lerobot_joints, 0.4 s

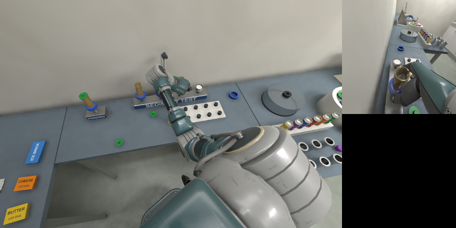R joints 23 9 10 82 -41 -105 120, 510 -433 99, 30 -30 -90, -72 -69 -1, 48, tips 15 13 125, 24 75 126, 6 76 126, -10 42 56, -22 42 51. Torso joints 762. Base. Head -38 58. Camera 109 -48 709, 42 -33 -85, -62 -78 0
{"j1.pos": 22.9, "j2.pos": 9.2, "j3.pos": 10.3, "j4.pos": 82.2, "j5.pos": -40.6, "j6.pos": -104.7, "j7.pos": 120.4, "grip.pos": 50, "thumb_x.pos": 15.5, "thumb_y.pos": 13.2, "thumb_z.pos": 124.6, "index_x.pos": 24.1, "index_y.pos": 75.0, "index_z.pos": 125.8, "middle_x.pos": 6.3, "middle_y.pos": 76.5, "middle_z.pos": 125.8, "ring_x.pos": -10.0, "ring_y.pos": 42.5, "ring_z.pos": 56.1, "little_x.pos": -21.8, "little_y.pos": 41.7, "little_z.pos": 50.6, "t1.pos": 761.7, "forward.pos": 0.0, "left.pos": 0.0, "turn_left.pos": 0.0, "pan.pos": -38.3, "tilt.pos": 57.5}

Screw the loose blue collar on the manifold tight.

{"j1.pos": 6.6, "j2.pos": 19.2, "j3.pos": 9.8, "j4.pos": 99.4, "j5.pos": -18.0, "j6.pos": -84.4, "j7.pos": 93.5, "grip.pos": 57, "thumb_x.pos": 15.6, "thumb_y.pos": 8.7, "thumb_z.pos": 124.6, "index_x.pos": 24.1, "index_y.pos": 79.0, "index_z.pos": 125.8, "middle_x.pos": 6.3, "middle_y.pos": 80.4, "middle_z.pos": 125.6, "ring_x.pos": -10.3, "ring_y.pos": 41.9, "ring_z.pos": 56.3, "little_x.pos": -21.3, "little_y.pos": 41.3, "little_z.pos": 50.7, "t1.pos": 762.0, "forward.pos": 0.0, "left.pos": 0.1, "turn_left.pos": 0.0, "pan.pos": -38.3, "tilt.pos": 57.5}
